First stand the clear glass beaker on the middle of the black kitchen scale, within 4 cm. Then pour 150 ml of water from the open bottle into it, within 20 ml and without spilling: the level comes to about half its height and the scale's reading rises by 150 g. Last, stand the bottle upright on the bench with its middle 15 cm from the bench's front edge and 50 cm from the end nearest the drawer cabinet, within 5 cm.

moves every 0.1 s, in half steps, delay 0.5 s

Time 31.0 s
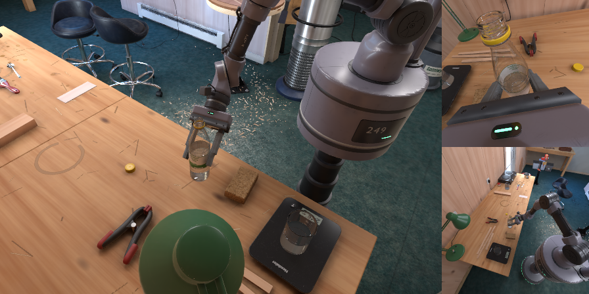C545 R486659383471559425407500536059e538546438

hold
hold
hold
hold
hold
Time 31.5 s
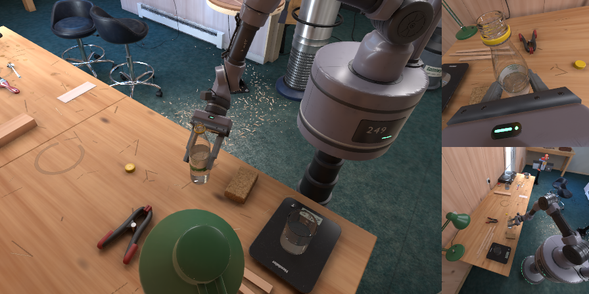C545 R487661384471559425407500536059e538547438

hold
hold
hold
hold
R500500500500500500540
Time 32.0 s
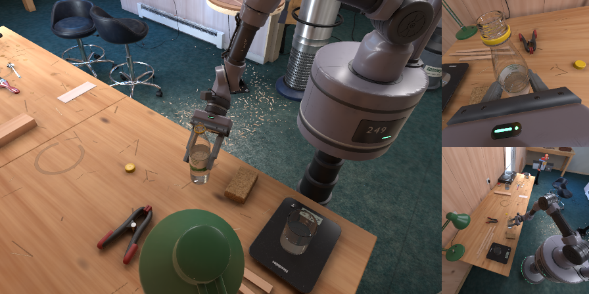C545 R487661383471559425407500536059e538547438

R500500500500500500540
R500500500500500500540
R500500500500500500540
R500500500500500500523
hold
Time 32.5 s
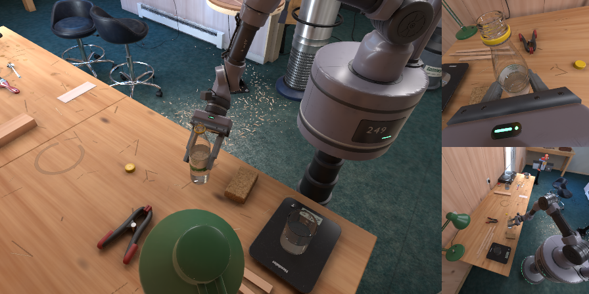C545 R487661383471559425407500536059e538547438

hold
hold
R501496503
R504488510
R509476525
